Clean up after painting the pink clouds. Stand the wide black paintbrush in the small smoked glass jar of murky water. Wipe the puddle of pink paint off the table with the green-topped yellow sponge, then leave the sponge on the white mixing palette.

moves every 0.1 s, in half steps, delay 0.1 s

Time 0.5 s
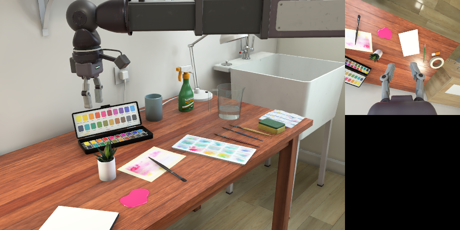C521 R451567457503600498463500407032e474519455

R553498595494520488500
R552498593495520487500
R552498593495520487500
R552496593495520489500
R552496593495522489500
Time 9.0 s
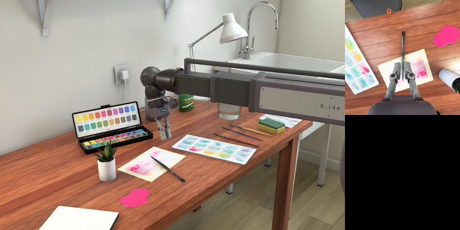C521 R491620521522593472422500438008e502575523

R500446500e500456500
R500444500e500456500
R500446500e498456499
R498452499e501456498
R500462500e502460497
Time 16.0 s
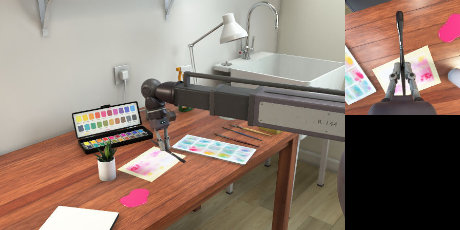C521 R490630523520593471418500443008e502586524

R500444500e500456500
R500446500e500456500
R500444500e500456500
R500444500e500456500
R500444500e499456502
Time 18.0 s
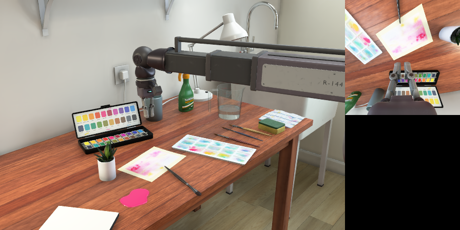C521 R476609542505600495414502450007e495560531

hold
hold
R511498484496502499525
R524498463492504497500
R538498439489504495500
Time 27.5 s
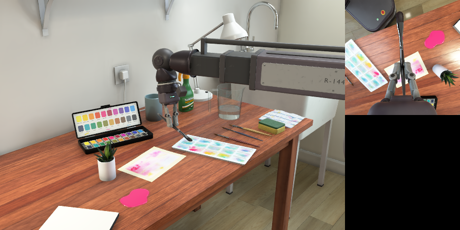C521 R495606514510597479413498450008e513558511

R433506590523506516500
R434506588525504517500
R435502589525504517500
R435500589525502517500
R435496589525502517500
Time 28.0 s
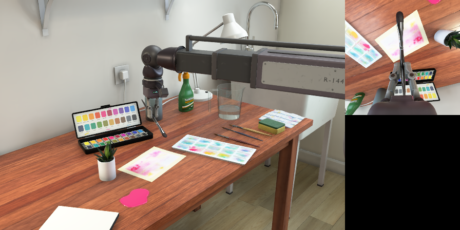C521 R478607538495600500412496453008e503558524

R435494589525500517500
R435490589525500517500
R434490588526500516500
R434486588526498516500
R435484589524498514500
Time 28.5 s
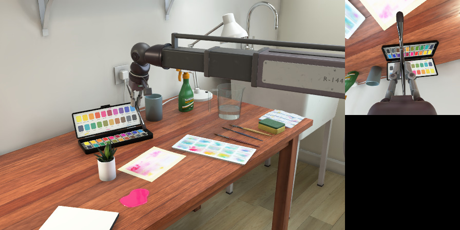C521 R461605563481596523412494452008e493558537

R437482590524498514500
R437480587526496516500
R436478585527496514500
R436474585525496513500
R437472587525496513500
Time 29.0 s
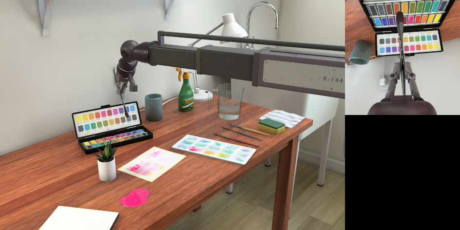C521 R445600587469585543415495448008e482558550

R437472587525496513500
R439472584525494513500
R447474573522494510500
R457478558519496508500
R470482540513498506500
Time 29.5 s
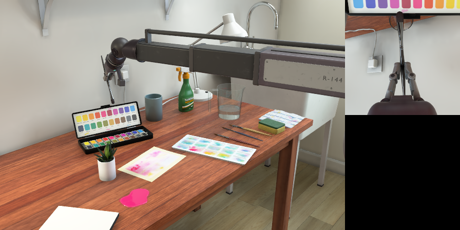C521 R430593609460571558417499444008e471558565

R483488525508498503500
R492494511
R498496503502500501500
hold
hold
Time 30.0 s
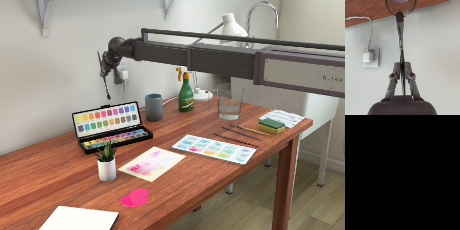C521 R426591614457567561418500443008e467558569

R500500500
R500508500e500506500
R500520500e500520500
R500534500e502534501
R500546500e499542502
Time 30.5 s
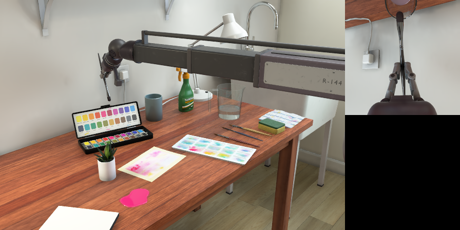C521 R427594614457567561418500443008e467560569

R500556500e497544505
R500558500e497544505
R500554500e499544502
R500552500e499544502
R500552500e500544500
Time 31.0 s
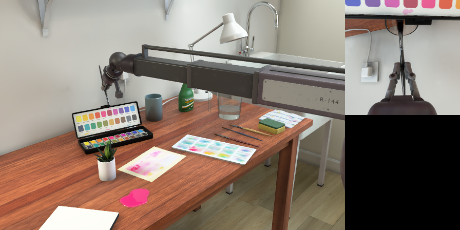C521 R427607614458568560418500443008e467572569

R500552500e499544502
R500552500e500544500
R500552500e500544500
R500546500e501544498
R500536500e505540496
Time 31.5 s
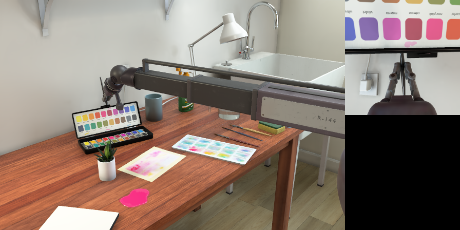C521 R426619614458568560418500443008e467585569

Re504522498
R500504500
hold
hold
hold
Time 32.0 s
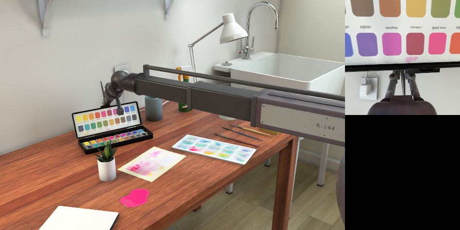C521 R427623614457567561418500443008e467590569

R500502500500500500528
hold
R500500500
hold
hold
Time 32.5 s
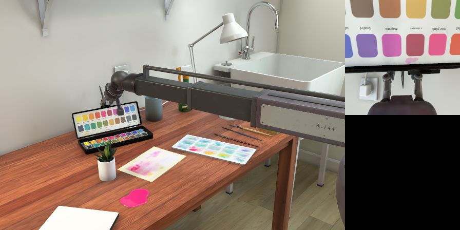C521 R426623614457567561418500443035e467590569

hold
hold
hold
R500496500
R500486500e500486500
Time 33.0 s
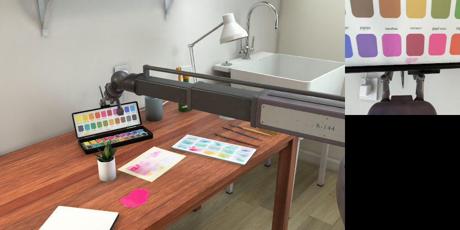C521 R426623614457567561418500443036e467590569

R500472500e500472500
R500462500e500462500
R500462500e500462500
R500476500e500476500
hold
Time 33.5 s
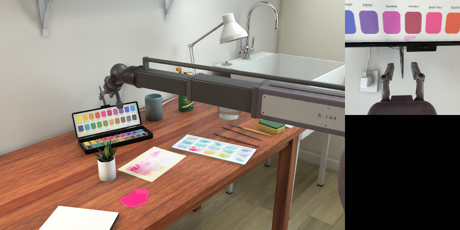C521 R426615614457567561418500443037e467583569

hold
hold
hold
R517500485500500500534
R538500470
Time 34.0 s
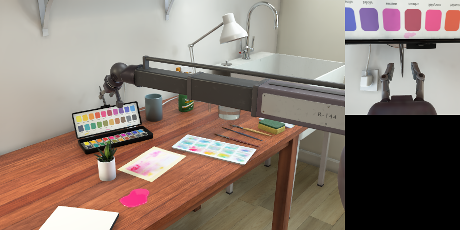C521 R427615614457567561418500443037e467582569

R568498462
R590500465499504502500
R604502477494510505500
R606504491488516511500
R605506503479524520500
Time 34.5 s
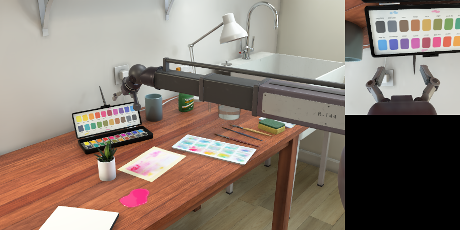C521 R448615605458567561415496447070e486582560

R606508508472532527500
R606508513469538530500
R604508519468540529500
R604508522468540529500
R606506520468542532500
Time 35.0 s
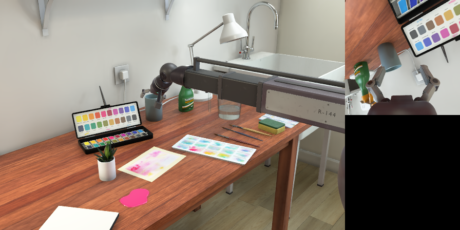C521 R477617608459571557409463481070e512582562

R605504517468542532500
R605504514468542532500
R607504511469542530500
R606502508469544530500
R606502505469544530500
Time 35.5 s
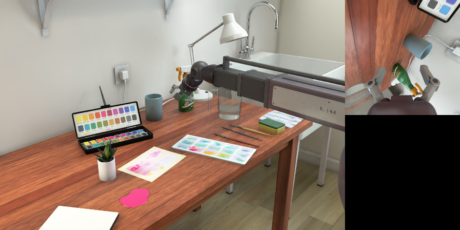C521 R506619611458574552427438529070e539582565

R605502503471544531500
R607500501472544534500
R608498499472544534500
R606498498471544531500
R604498497471544531500
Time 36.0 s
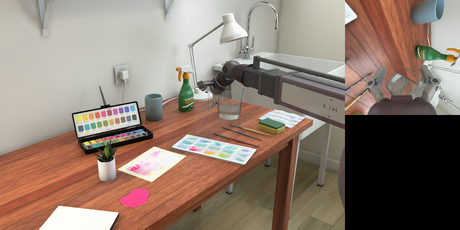C521 R535618610455574550469434569070e566582564

R606496495473544532500
R607494494472546534500
R605494493473546535500
R603494492474546533500
R605492490474546533500
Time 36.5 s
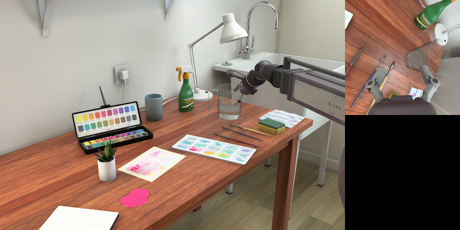C521 R564617608452571551521453586070e592582559

R605492490476546534500
R603490489475546536500
R600490489478544536500
R587490490481538531500
R567494495486530524500
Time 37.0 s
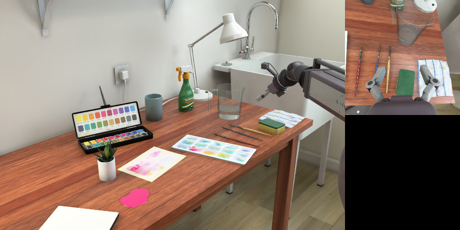C521 R592615604451566557566486574070e616582552

R536496501491518513500
R512500504
hold
hold
R498500499
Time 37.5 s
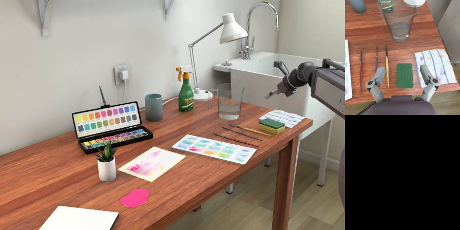C521 R598614604452565558575496566070e623582550

hold
hold
R500508500e502508501
R500522500e502522501
R500538500e500536503
